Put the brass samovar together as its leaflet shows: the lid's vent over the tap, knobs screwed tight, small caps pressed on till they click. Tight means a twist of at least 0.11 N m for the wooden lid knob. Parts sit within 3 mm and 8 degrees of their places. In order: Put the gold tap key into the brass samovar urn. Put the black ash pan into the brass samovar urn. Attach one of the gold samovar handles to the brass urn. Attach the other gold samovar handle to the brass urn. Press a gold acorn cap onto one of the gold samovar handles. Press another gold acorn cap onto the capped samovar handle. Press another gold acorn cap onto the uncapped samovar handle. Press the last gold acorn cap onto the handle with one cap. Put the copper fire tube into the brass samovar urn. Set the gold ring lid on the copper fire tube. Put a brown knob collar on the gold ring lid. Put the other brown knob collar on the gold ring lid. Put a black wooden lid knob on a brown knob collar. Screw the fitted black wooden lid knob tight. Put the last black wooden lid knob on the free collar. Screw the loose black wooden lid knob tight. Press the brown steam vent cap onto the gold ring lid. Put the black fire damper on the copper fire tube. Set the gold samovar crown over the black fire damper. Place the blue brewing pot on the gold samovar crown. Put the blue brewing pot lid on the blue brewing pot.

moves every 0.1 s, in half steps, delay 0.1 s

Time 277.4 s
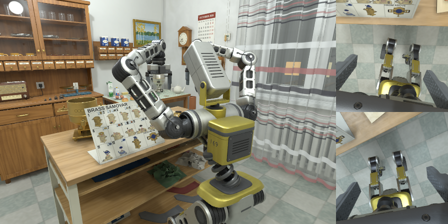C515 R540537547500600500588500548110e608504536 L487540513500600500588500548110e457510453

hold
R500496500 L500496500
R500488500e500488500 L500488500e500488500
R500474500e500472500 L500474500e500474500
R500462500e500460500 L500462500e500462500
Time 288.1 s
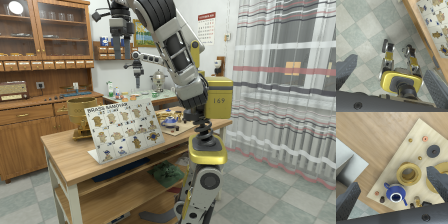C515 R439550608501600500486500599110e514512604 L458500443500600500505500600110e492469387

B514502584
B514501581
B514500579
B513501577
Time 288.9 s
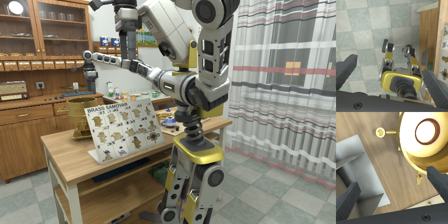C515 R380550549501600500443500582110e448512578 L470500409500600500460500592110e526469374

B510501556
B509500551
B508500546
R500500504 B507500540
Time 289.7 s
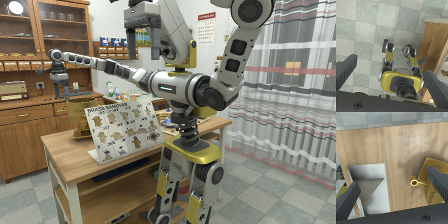C515 R360550505500600500424500564110e415512548 L483500394500600500437500578110e548469375

R501500503 B502500509
L497500501
B496500500
B491500499
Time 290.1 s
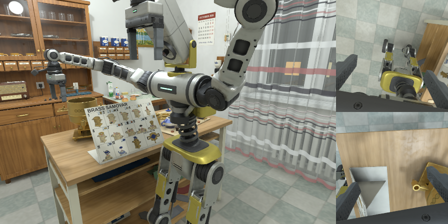C515 R359550503500600500422500563110e414512546 L484500393500600500436500577110e549469375

B485500500
B480500500
B474500500
B469500499
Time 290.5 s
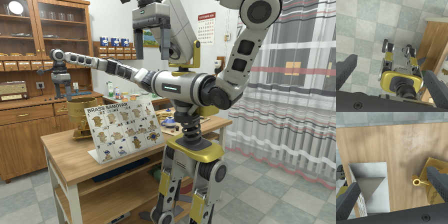C515 R364550507500600500423500563110e418512550 L489500397500600500436500577110e553469379

B464500499
B459500499
B454500499
B449500499
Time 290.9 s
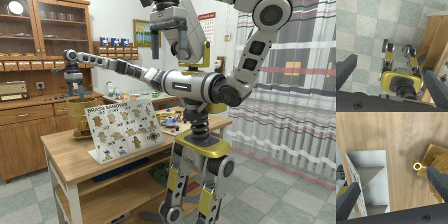C515 R377550518500600500423500564110e430512560 L501500408500600500436500577110e564469388

B445500499
B442500499
B439500499
B435501498
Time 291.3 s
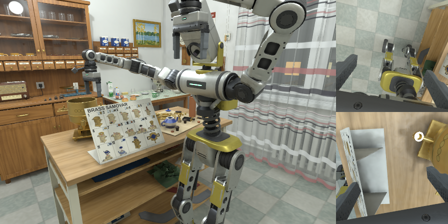C515 R395550534500600500423500564110e448512575 L519500423500600500437500577110e582469403

B432501498
B430500498
B428500499
B426500499
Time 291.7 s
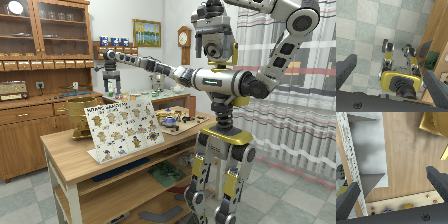C515 R418550553500600500423500564110e470512593 L541500442500600500437500578110e603469421

B425500498
B425500498
B424500498
B424500499
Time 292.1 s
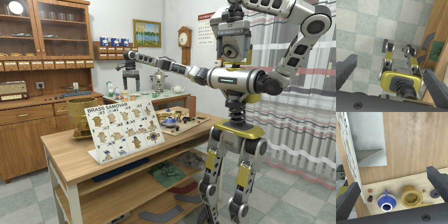C515 R446550577500600500424500565110e502512619 L569500465500600500438500578110e634469446

R500500500 B424500499
B425500498
B427500498
B429500498
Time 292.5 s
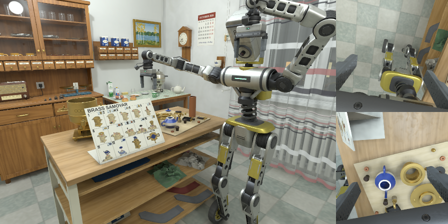C515 R468550595500600500424500565110e521512635 L591500482500600500438500578110e652469461

B431500499
B433500499
B436500499
B440500498
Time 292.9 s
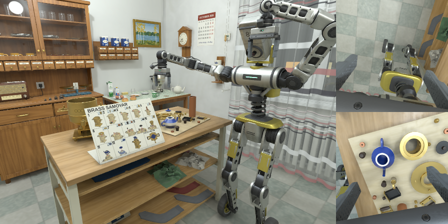C515 R491550614500600500424500565110e544512654 L613500501500600500438500579110e675469479

B443500498
B447500499
B451500499
B456500499
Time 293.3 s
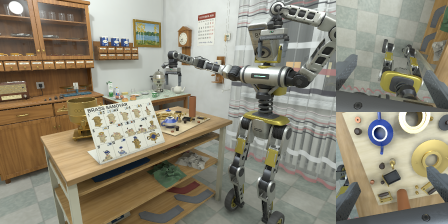C515 R510550629500600500424500565110e564512669 L632500516500600500438500579110e694469494

B461500499
B466500500
B471500500
B476500499
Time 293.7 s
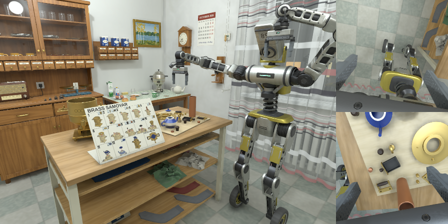C515 R523550639500600500425500566110e578512680 L644500526500600500439500579110e707469505

B482500499
B487500500
B493500500
hold
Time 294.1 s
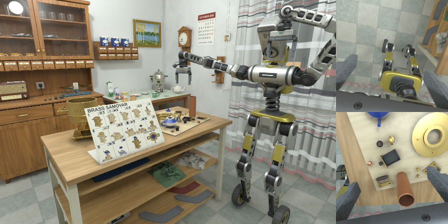C515 R528550644500600500425500566110e584512685 L650500530500600500439500579110e714469510

hold
hold
hold
hold
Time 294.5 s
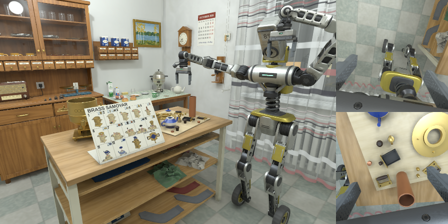C515 R528550644500600500425500566110e585512686 L649500530500600500439500579110e714469510

R498516499500500500460
R495534496500500500460
R492558494500500500460
R489574491500498500460
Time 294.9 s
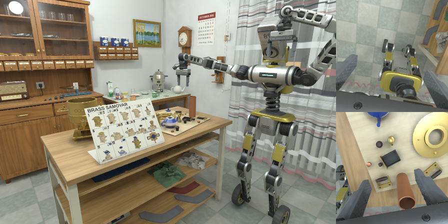C515 R528555644500600500425500566063e585513686 L650500530500600500439500579110e714469510

R486590487500498500463
R484598487e487528490
R484602487e486530487
R486600487
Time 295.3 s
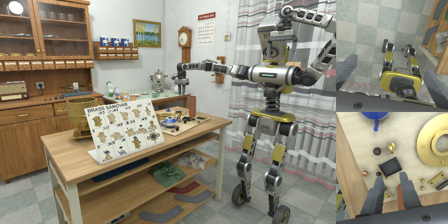C515 R525574641501600500424500565026e583517685 L650500530500600500439500579110e714469510

R488590488499498502500
R491578492
R493560495
R496540498
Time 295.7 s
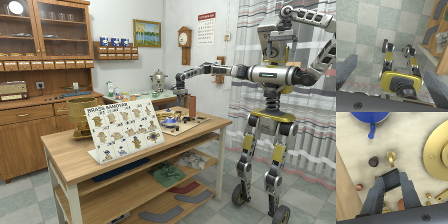C515 R523593639500600500423500564026e580522681 L650500530500600500439500579110e714469510

R500520500
R500506500
hold
hold
R498512499
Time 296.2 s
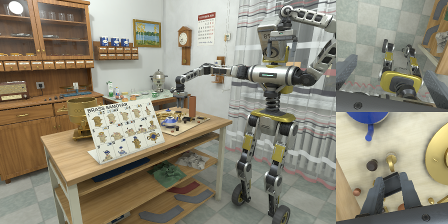C515 R522597639500600500424500564026e579523680 L650500530500600500439500579110e714469510

R497524497
R495538496
R494546493
R495548496
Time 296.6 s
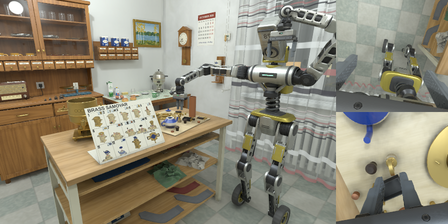C515 R522601638500600500424500564026e578525678 L650500530500600500439500579110e714469510

R499546497
R500536500
R500526500
R500514500
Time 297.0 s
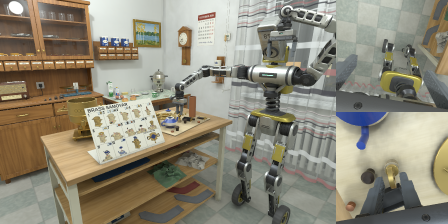C515 R521611638500600500424500564026e576528675 L650500530500600500439500579110e714469510

R500506500
hold
hold
R500500500500500500474
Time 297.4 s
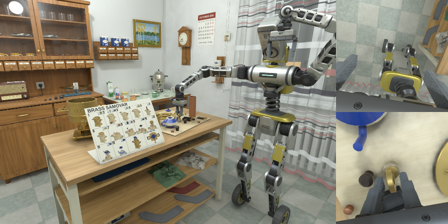C515 R521613638500600500424500564026e576528675 L650500530500600500439500579110e714469510

hold
hold
hold
hold
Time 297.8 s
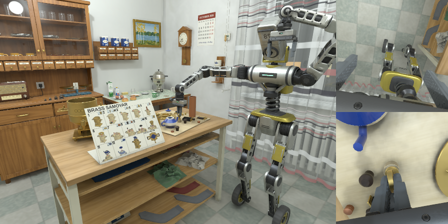C515 R521613638500600500424500564008e576528674 L650500530500600500439500579110e714469510

hold
R500482500
R500462500
R500438500
R498420504500502500500
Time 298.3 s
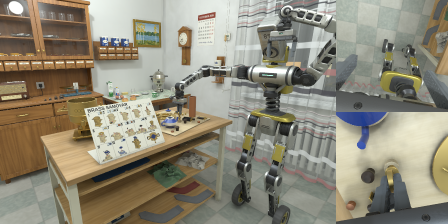C515 R521606638500600500424500564008e577526677 L649500530500600500439500579110e714469510

R500404511500510500500
R498396521500520500500
R497396532501530498500
R496398540501536498500
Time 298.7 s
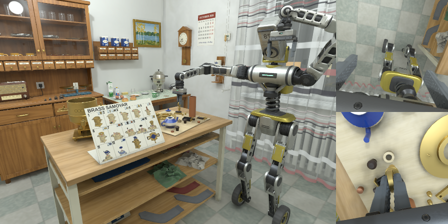C515 R521587641500600500430500572008e579523681 L650500530500600500439500579110e714469510

R497400542500538500500
R498402540500536500500e513480514
R497408538500534500500e507476505
R495420531500530500500e503476499
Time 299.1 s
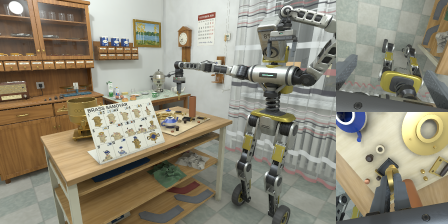C515 R520566650500600500452500588008e582520685 L650500530500600500439500579110e714469510

R496442524500522500500
R497460516500514500500
R499480508500508500500
hold
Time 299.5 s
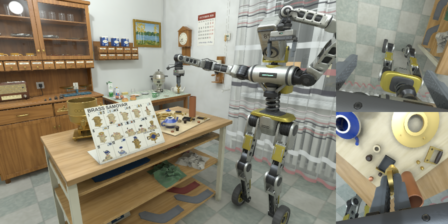C515 R519555654500600499466501594008e583516685 L650500530500600500439500579110e714469510

R500500500
hold
B501500500
B506500500
B514500499
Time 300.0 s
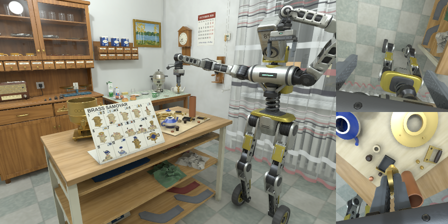C515 R519554654500600499466500594008e583516685 L649500530500600500439500579110e714469510

B525500499
B536500498
B545500498
B552500497
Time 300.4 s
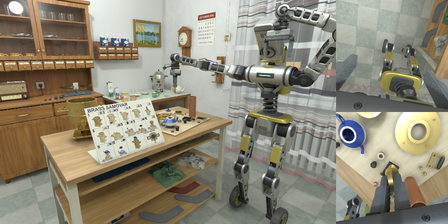C515 R508554647500600499467501594008e572516676 L638499522500600500439500579110e702469501

B559500497
B564500496
B567499496
B569499496
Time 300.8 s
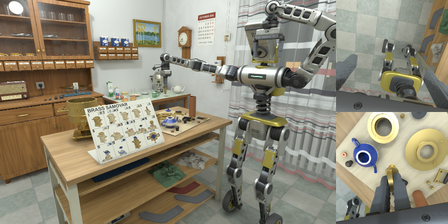C515 R490555634500600499468500595008e557516665 L619500508500600500440500580110e686469489

B569500497
B567500497
B564500496
R502498501 B559500496
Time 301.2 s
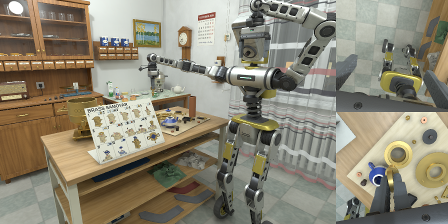C515 R468555618500600500469500595008e535516649 L594500491500600500441500581110e662469471

B553500497
B545500498
B536500498
B526500499
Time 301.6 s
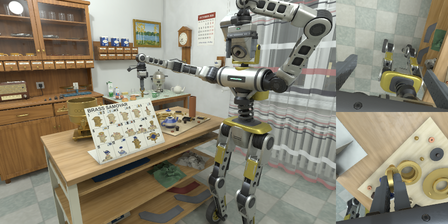C515 R451555607500600500469500595008e517516636 L576500478500600500441500581110e642469457

B516500499
B507500500
B507500500
B515500501
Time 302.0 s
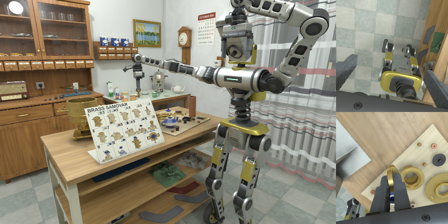C515 R446555603500600500470500595008e511516632 L571500475500600500442500581110e635469453

B526500502
B537500503
B546500504
B554500504
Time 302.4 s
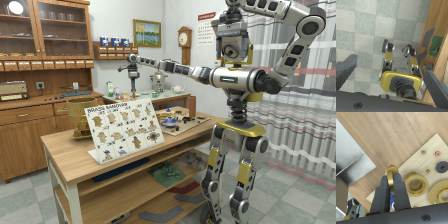C515 R436554596500600499469501595008e502516626 L562500468500600500441500581110e628469447

B560500505
B564500505
B567501505
B569501505
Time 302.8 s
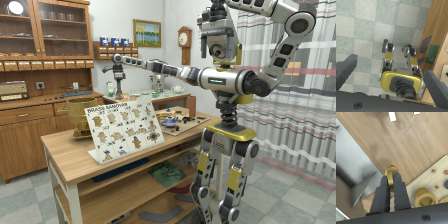C515 R414555578500600500468500595008e481516610 L543500452500600500440500580110e610469433

B569500506
B567500506
B564500505
B559500504
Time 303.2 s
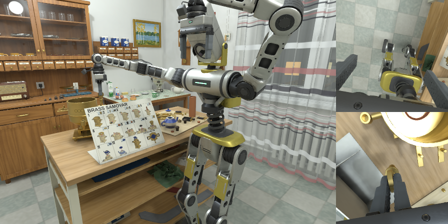C515 R388555555500600500466500594008e451516585 L518500431500600500438500579110e583469411

B552500504
B544501504
B535500503
B526500502
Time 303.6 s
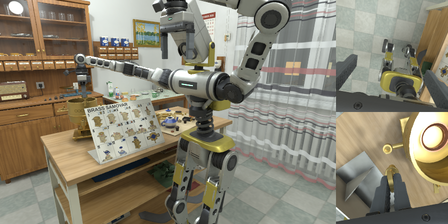C515 R372555541500600500465500594008e435516572 L504500418500600500438500578110e569469399

B515500501
hold
hold
hold
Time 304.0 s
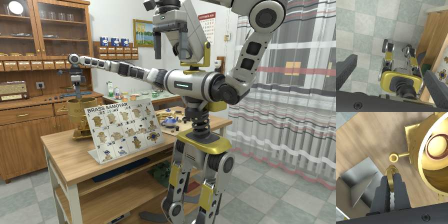C515 R369555538500600500465500594008e432516569 L501500416500600500437500578110e566469397

hold
hold
hold
hold
